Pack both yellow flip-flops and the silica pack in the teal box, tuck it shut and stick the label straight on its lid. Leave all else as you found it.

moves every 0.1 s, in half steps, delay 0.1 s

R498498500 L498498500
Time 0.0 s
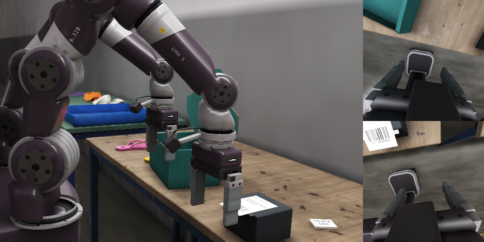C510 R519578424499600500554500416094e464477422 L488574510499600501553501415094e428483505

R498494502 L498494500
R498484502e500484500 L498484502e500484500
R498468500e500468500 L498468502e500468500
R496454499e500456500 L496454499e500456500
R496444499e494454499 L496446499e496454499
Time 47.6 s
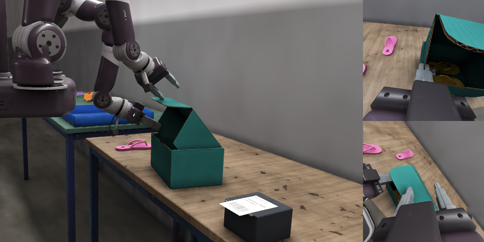C510 R492537574552557563577436495055e442438519 L483571595584546527530501405002e441476579

R517542517473474484500
R519532517479478485500
R515518513485482487500
R498488504491490490500
R484466497498498492500 L496500502500500500520
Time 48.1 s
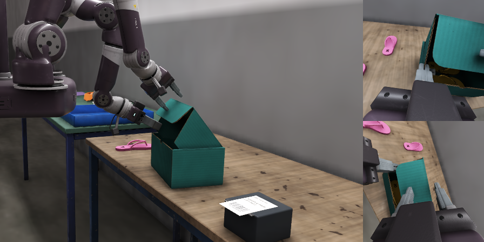C510 R494545577546564561568430522056e448444524 L483571595584547527531501405002e441475579

R482466495 L498498504
R488482497 L496494504
L474482500
L450472501500504504500
L448472533501510514500
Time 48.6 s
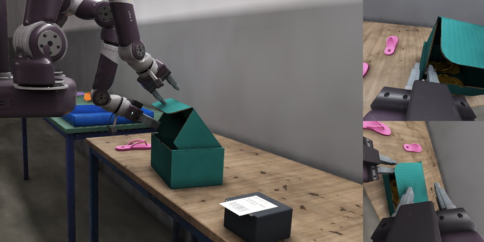C510 R492540577548563561566428522055e444440521 L480569596584547527530501405022e440474579

L464480566501516522500
L497488582508514530500
L528490576518510531500
L556490561522512533500
L571492548520516533500
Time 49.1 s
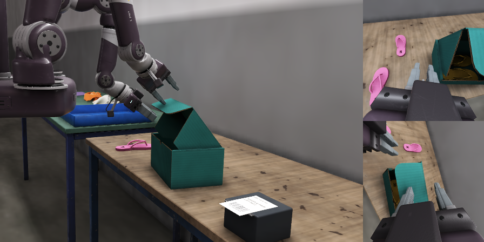C510 R492540577548563561566428522055e444440521 L478565612574563523518514403022e434461597

L577492542518520531500
L578492536518522529500
L578494532516524527500
L578494526514526527540
L577496520514528527540
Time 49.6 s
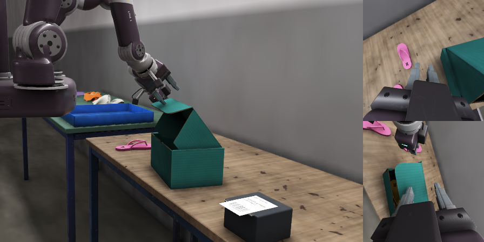C510 R492540577548563561566428522055e444440521 L499564623560577521493531405022e437456601

L577498514513530525540
L578500501511532523532
L576500494509530521500
L548500493505520514500
hold
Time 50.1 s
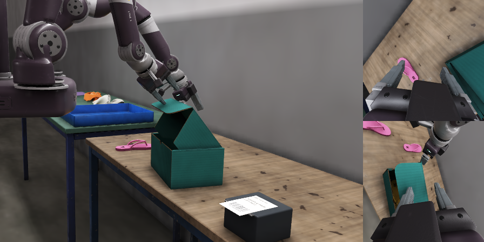C510 R492540577548563561566428522055e444440521 L519564625547587515461535415094e446462602

L498498498500500500500
hold
hold
L535504480502514508500
L570508458503526516500
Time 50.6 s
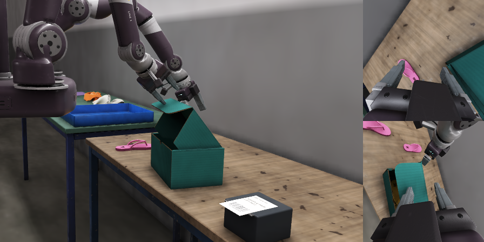C510 R492540577548563561566428522055e444440521 L520564624545588514459535416094e448463602

L584514433503530518500
L575520417501526514500
L565532408499522510500
L551544409498520508500
L519558419498512504500
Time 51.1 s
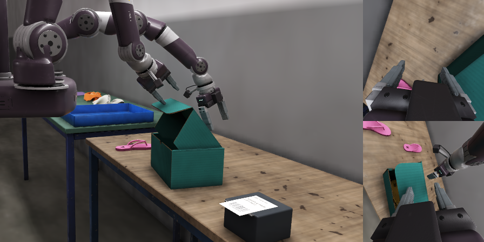C510 R492540577548563561566428522055e443440521 L539570606535593506437528428094e459479595

R500502500 L488560435496506500500
R506514502500498500500 L480540461
R514528505498498502500
R523534509
R521540509
